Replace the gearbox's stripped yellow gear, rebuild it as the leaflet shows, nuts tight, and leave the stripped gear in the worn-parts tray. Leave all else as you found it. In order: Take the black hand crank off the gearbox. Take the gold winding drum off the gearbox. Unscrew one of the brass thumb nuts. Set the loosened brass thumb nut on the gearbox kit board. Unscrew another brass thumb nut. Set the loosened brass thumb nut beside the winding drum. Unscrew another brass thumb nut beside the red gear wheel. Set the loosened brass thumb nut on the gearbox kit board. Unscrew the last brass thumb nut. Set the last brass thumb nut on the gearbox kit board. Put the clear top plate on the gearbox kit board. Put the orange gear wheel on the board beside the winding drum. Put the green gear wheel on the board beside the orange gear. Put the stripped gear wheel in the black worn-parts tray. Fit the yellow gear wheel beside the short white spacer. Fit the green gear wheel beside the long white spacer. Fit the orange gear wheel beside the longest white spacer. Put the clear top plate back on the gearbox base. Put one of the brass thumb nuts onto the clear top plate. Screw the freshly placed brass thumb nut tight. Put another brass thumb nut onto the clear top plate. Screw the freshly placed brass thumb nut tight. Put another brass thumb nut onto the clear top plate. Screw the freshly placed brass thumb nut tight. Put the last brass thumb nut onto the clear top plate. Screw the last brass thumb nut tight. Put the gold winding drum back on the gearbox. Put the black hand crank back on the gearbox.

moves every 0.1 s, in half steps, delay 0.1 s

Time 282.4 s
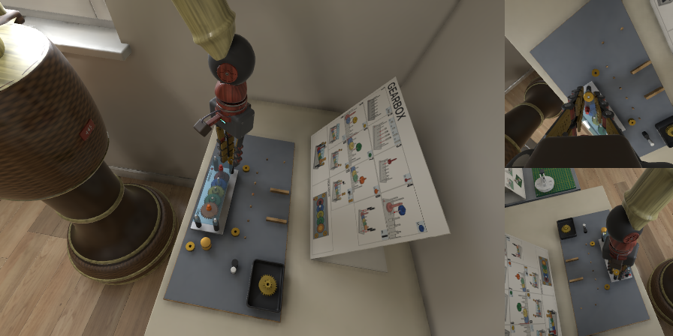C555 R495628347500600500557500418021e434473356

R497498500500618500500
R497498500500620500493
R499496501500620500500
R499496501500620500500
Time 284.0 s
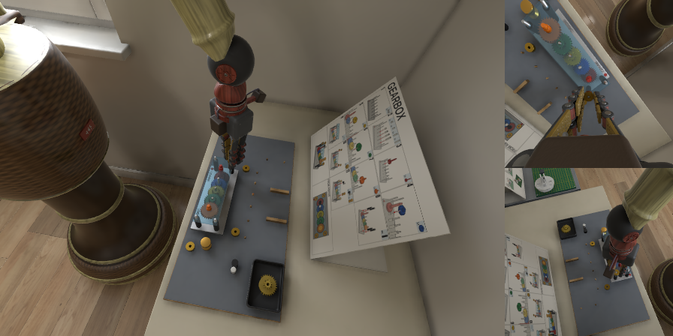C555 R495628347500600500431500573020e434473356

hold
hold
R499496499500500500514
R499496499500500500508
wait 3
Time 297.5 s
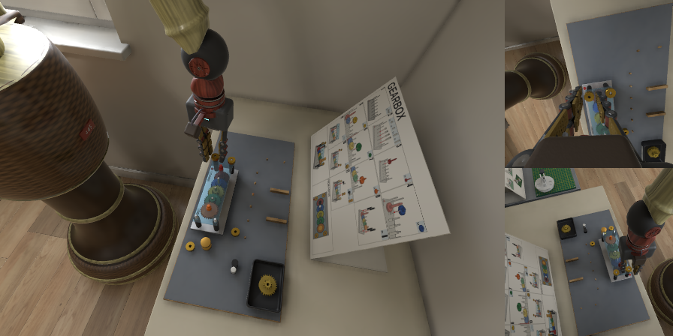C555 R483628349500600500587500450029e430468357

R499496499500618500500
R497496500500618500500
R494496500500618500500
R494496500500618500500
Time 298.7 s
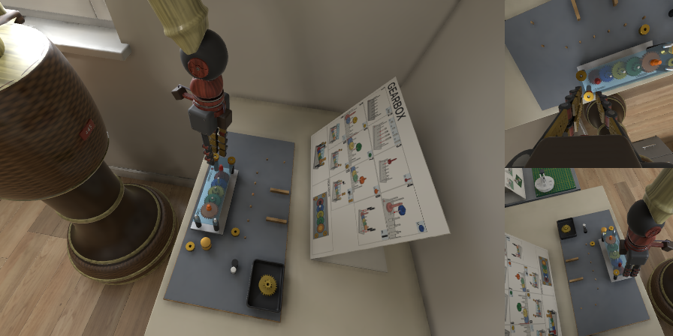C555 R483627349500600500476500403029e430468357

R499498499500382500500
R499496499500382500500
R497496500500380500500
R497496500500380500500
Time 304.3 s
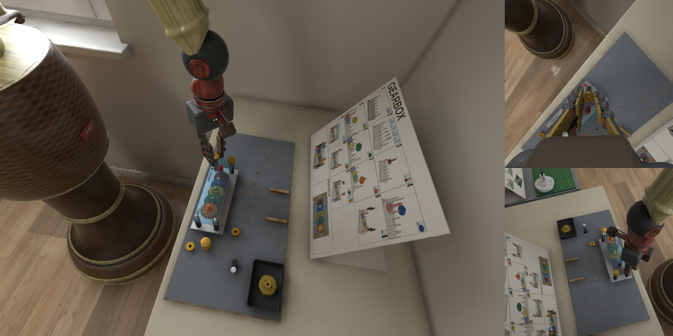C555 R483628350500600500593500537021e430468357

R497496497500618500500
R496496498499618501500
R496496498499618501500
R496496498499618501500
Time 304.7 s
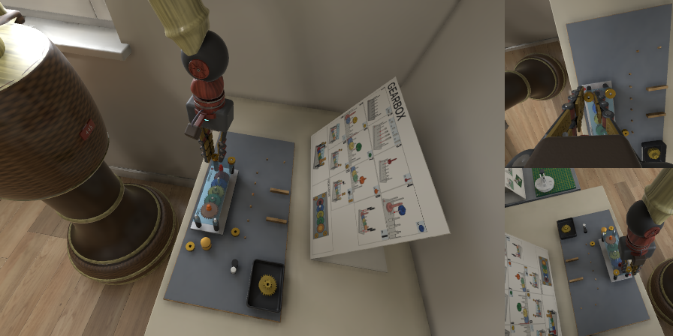C555 R483628349500600500587500450021e430468357

R496496498500620500500
R496496498500620500500
R496496498500618500500
R497496500500618500500
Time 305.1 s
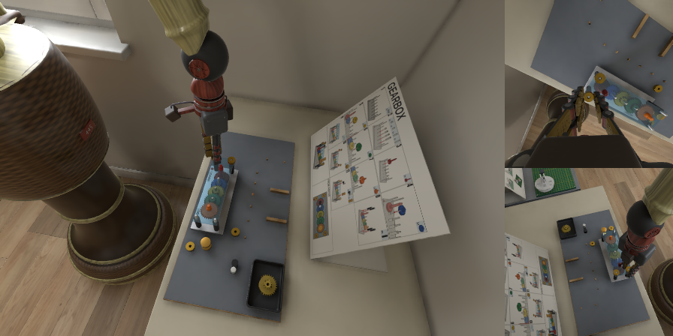C555 R483628349500600500515500401020e430468357

R497496500500618500515
R497496500500618500508
R497496500500602500500
R497496500500520500500
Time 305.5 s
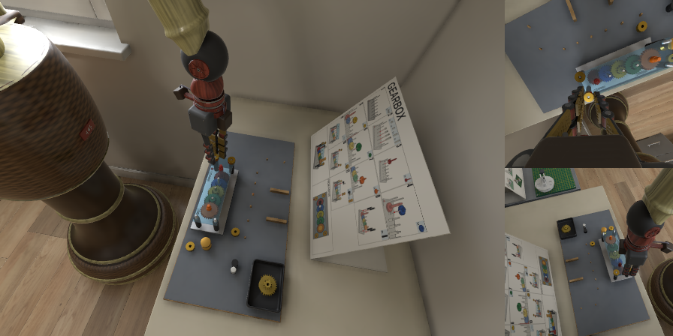C555 R483628349500600500434500425020e430468357

R497496500500430500500
R497496500500388500500
R499498499500382500500
R499498499500382500500
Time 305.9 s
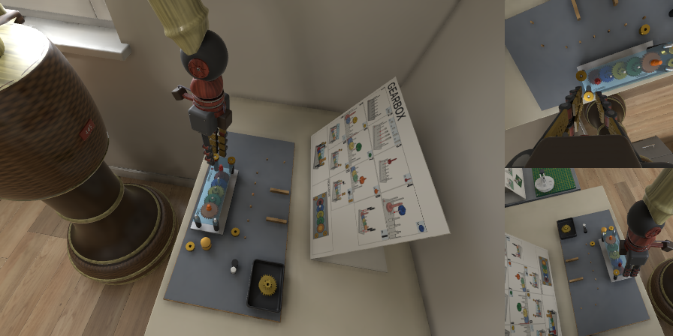C555 R483628349500600500477500403029e430468357

R499496499500382500500
R499496499500382500500
R499496499500382500500
R497498500501382501500
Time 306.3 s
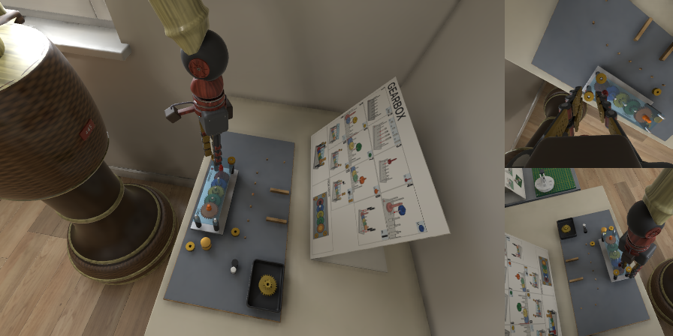C555 R483628349500600499561500421029e430468357

R497498500501382501500
R499498499501382499500
R499496499501382499500
R497496500500382500500
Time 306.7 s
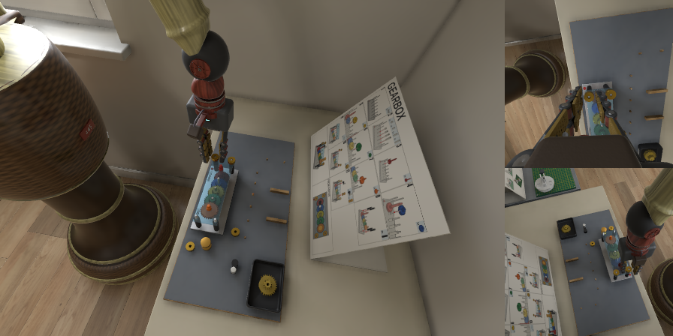C555 R483628349500600500600500498029e430468357

R497496500500382500489
R497496500501382499500
R499496499501390499500
R499496499500430500500
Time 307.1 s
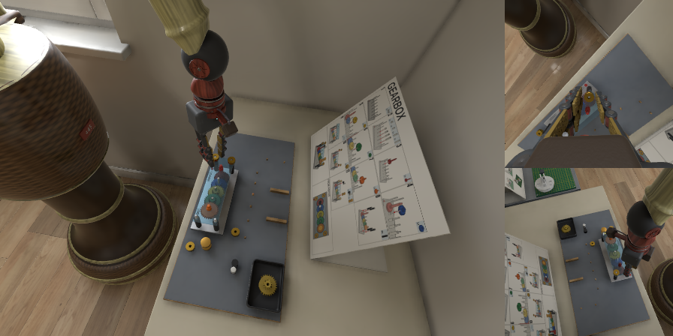C555 R483628349500600500565500576029e430468357

hold
hold
hold
hold
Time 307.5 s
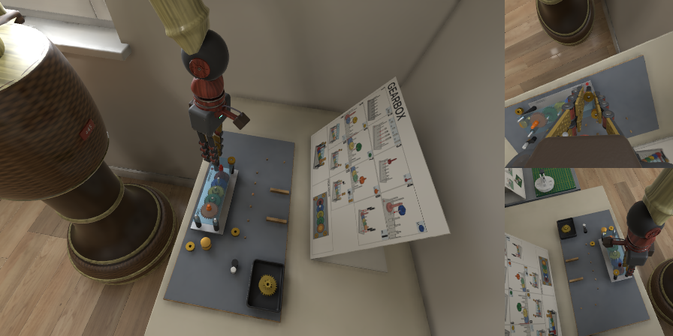C555 R483628350500600500548500588021e430468357

hold
R497498497500548500496
R497498497500598500500
R497498497500618500500
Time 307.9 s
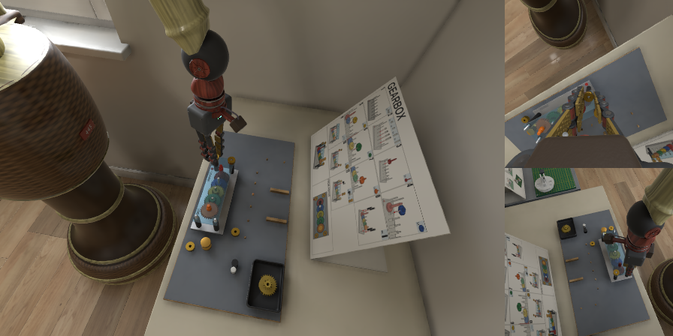C555 R483628350500600500576500565021e430468357

R496498498500620500500
R496498498500618500500
R496498498500618500500
R496498498499618501500
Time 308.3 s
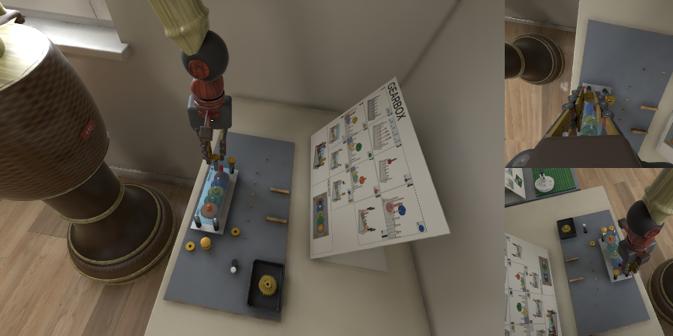C555 R483628349500600500598500482021e430468357

R496498498499618501500
R496498498500618500500
R496498498500618500500
R496498498500620500500
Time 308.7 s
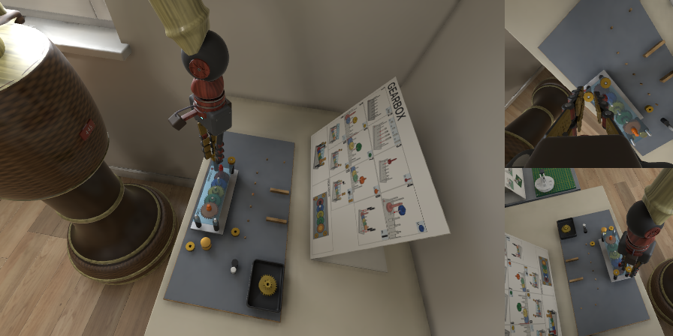C555 R483628349500600500547500412021e430468357

R497498500500620500500
R497498500500618500500
R497498500500618500514
R497498500500618500508
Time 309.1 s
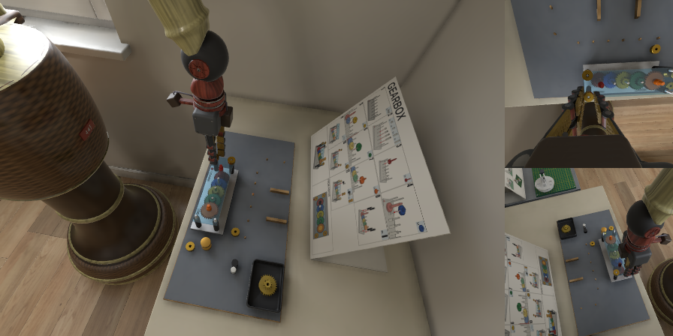C555 R483628349500600500461500408021e430468357

R497498500500602500500
R497498500500520500500
R497498500500430500500
R497496500500388500500
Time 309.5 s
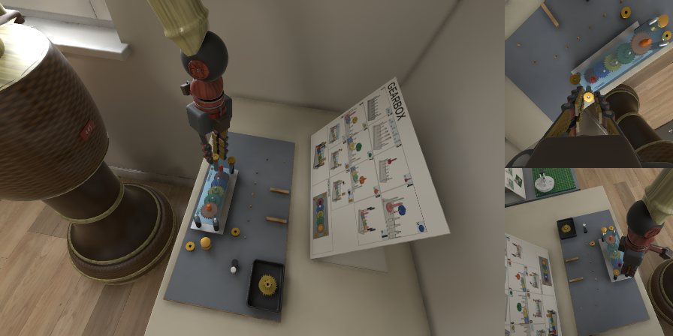C555 R483628349500600500446500416029e430468357

R499496499500382500500
R499496499500382500500
R499496499500382500500
R499496499501382499500
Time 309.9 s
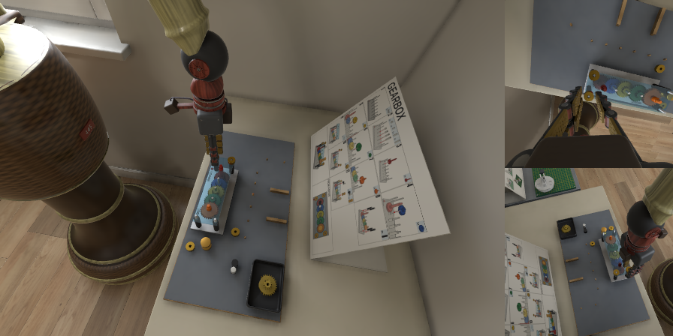C555 R483628349500600500532500405029e430468357

R499498499501382499500
R499498499500382500500
R497496500500380500500
R499496501500382500500
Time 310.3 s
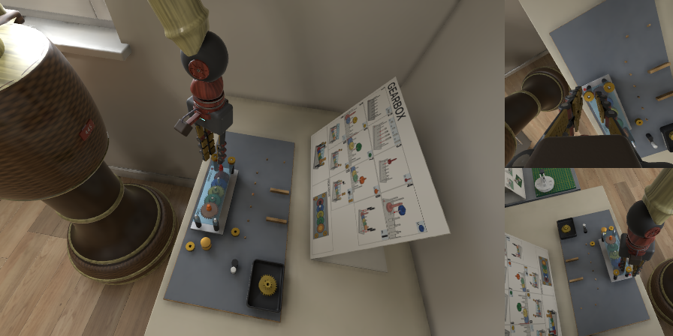C555 R483628349500600500594500466029e430468357

R497496500500382500500
R499496499500382500500
R499496499501382499489
R499498499501382499500
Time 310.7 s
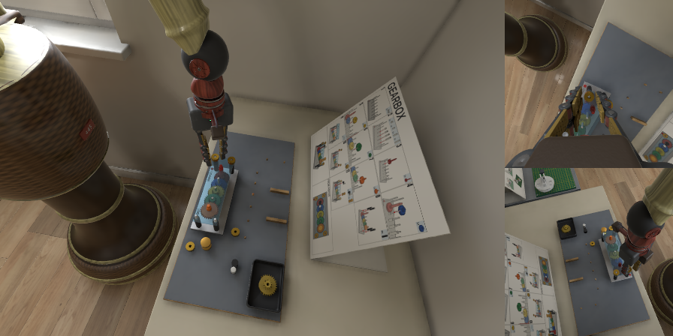C555 R483628349500600500586500551029e430468357

R497498500500398500500
R497496500500480500500
R497496500500570500500
R499498499500612500500
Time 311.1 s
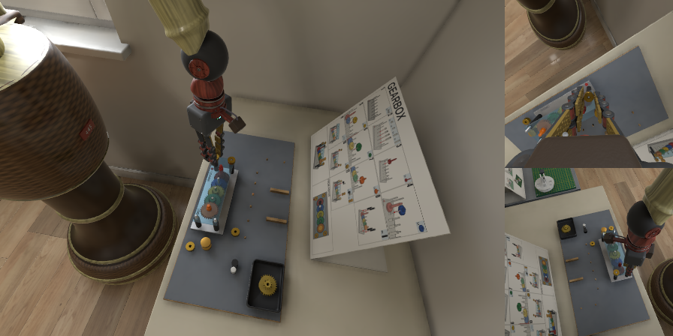C555 R483628349500600500576500565021e430468357

R497498497500618500500
R497496497500618500496
R496496498500618500500
R496496498499618501500
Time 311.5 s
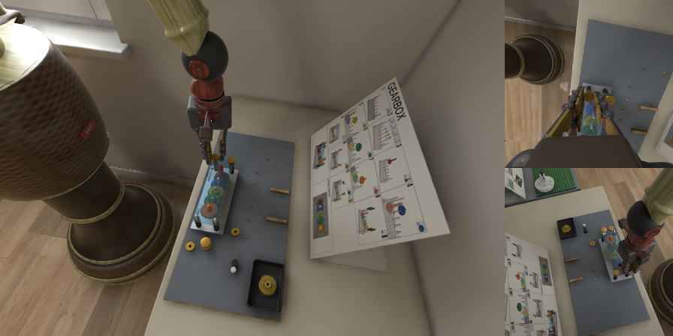C555 R483628349500600500598500482020e430468357

R496496498499618501504
R496496498500620500500
R496496498500620500500
R497496500500618500500
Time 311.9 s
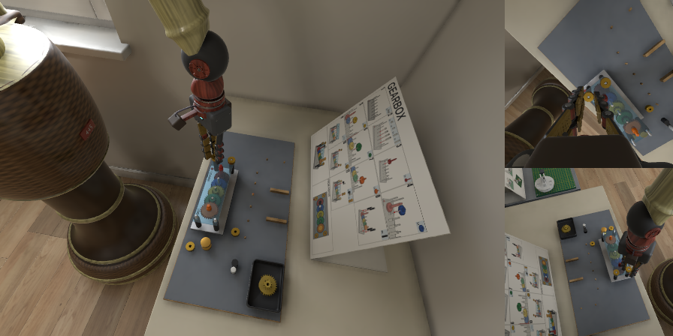C555 R483628349500600500547500412020e430468357

R497496500500618500500
R497496500500618500500
R497496500500618500515
R497496500500618500508
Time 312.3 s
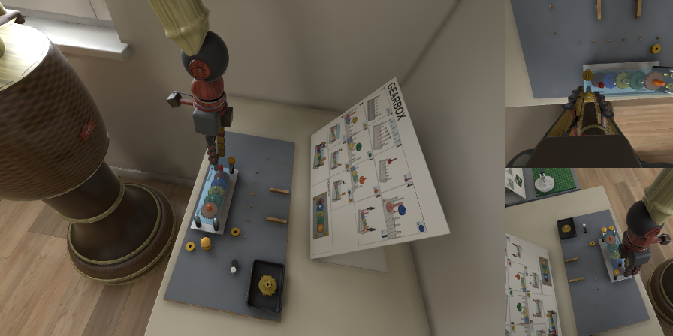C555 R483628349500600500461500408020e430468357

R497496500500602500500
R497496500500520500500
R497496500500430500500
R499498499500388500500
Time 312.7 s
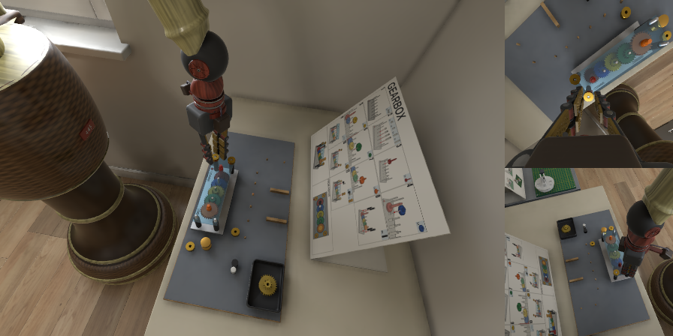C555 R483628349500600500446500416028e430468357

R499498499500382500500
R499498499500382500500
R497496500501382499500
R497496500501382499500
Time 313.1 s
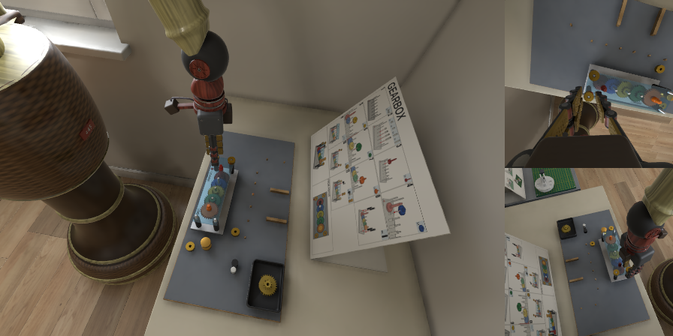C555 R483628349500600500532500405028e430468357

R499496499500382500500
R499498499500382500500
R499498499500382500500
R499496499500382500500
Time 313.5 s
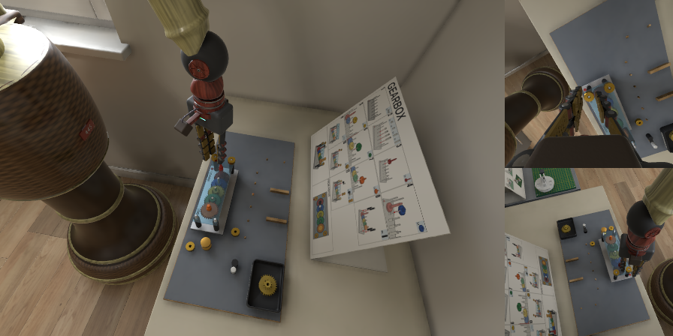C555 R483628349500600500594500465028e430469357

R497496500500382500500
R497496500500382500500
R497498500501382499487
R499496499501380499500
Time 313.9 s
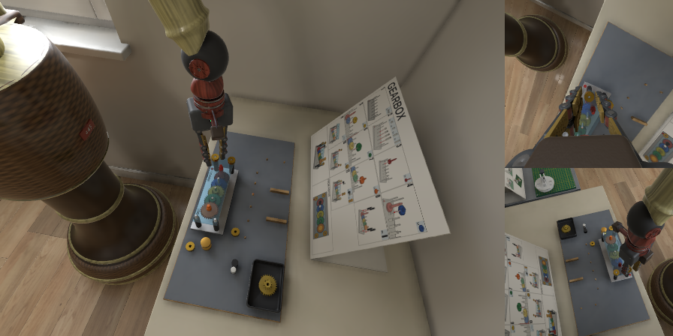C555 R483628349500600500586500551028e430468357

R499496499500398500500
R499496499500482500500
R497498500500570500500
R497498500500610500500
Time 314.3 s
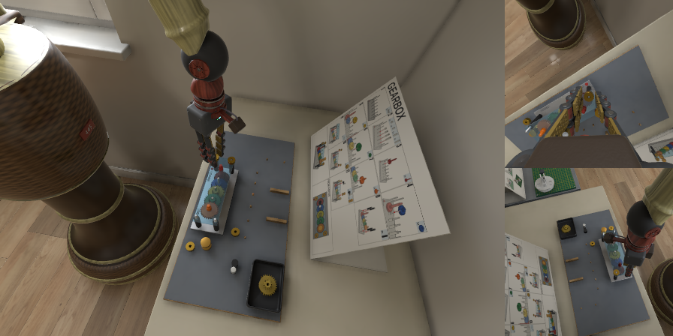C555 R483628349500600500576500565022e430468357

R497496500500618500500
R496496498500618500500
R496496498500618500493
R496496498500618500500
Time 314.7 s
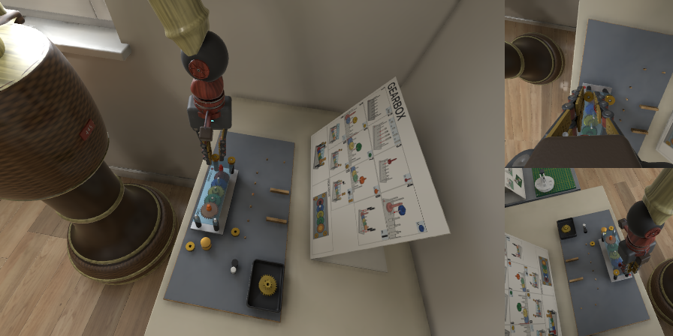C555 R483628349500600500598500482020e430468357

R497496500500620500500
R497496500500620500504
R499496501501620501500
R503496503500620500500
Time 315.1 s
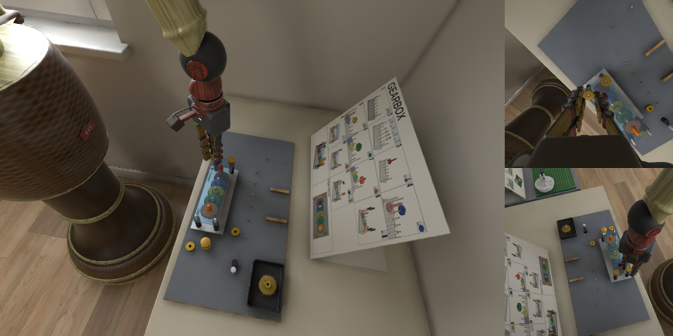C555 R482628349500600500548500412021e430469357

R505496503500622500490
R507496502499620499500
R501496499500610497500
R497496500501570499500
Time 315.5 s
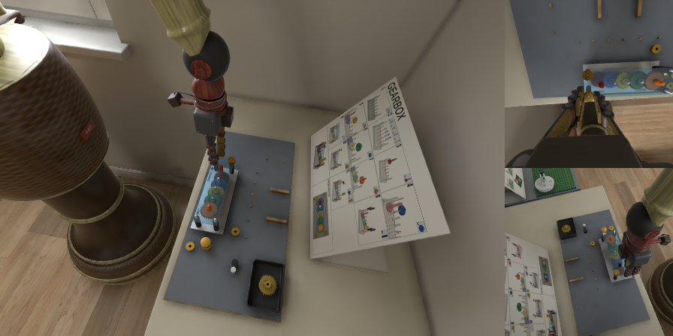C555 R483628349500600499463499407021e430469357

hold
R497496500500504500504
hold
hold
hold
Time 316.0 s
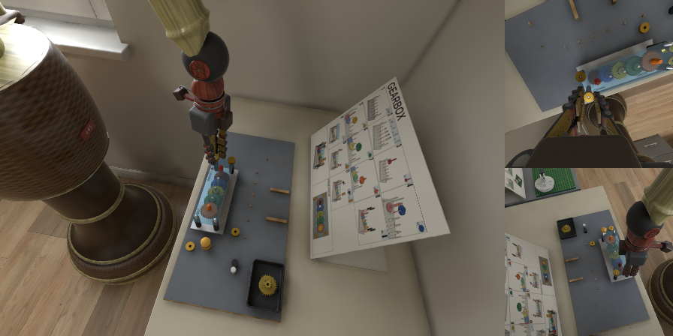C555 R483628349500600500454500411020e430469357

hold
hold
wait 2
R497496500500502500514
R497496500500502500508
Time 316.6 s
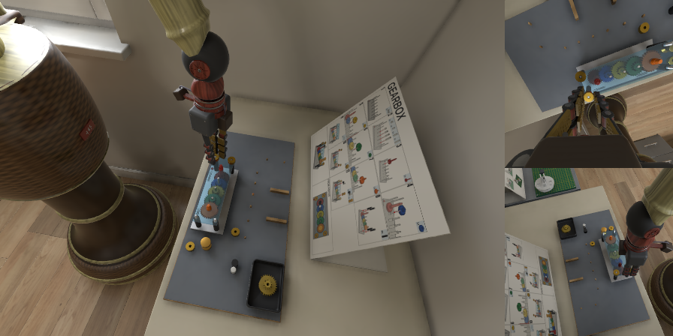C555 R483628349500600500453500412021e430469357

hold
hold
hold
hold
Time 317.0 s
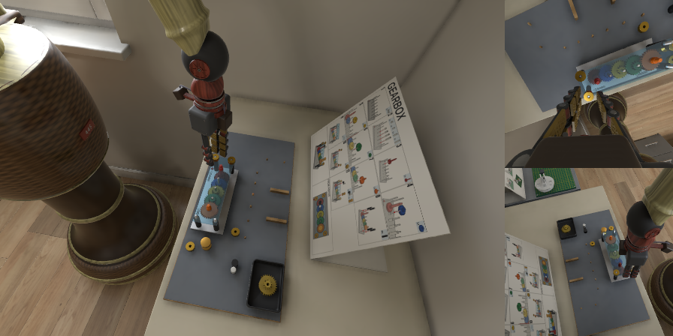C555 R483628349500600500453500412034e430469357

hold
hold
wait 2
R499490499
R499482499
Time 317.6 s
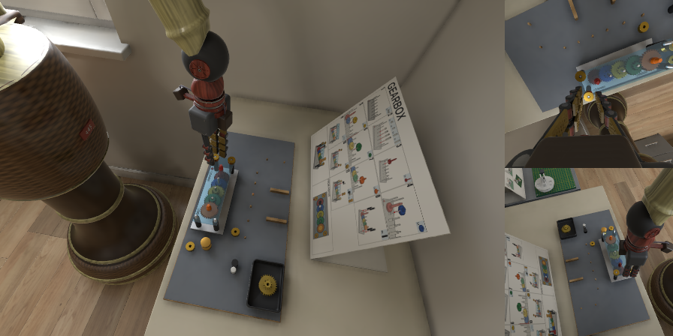C555 R483628349500600500453500412028e430468357

R499470499
R496464498500498500500
R496470493500492500500
R495482483500484500500
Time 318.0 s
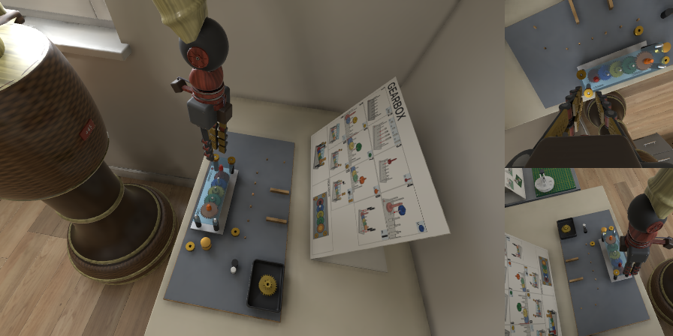C555 R483622349500600500455500411028e427464357

R491492465500470500500
R487496447500458500500
R483498424500452500500
R480498405500450500500
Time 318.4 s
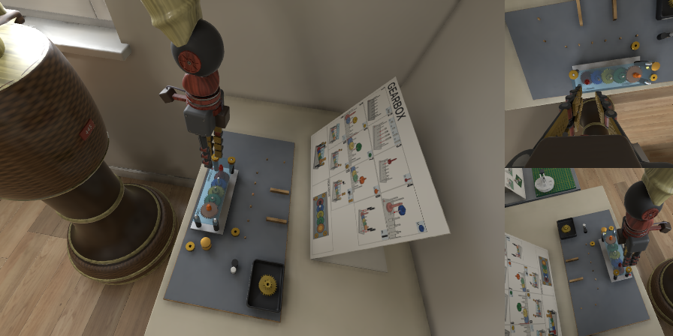C555 R481621338500600500482500402028e425464351

R475498391500450500500
R472496382500452500500
R472496382500452500500
R476496387499450499500
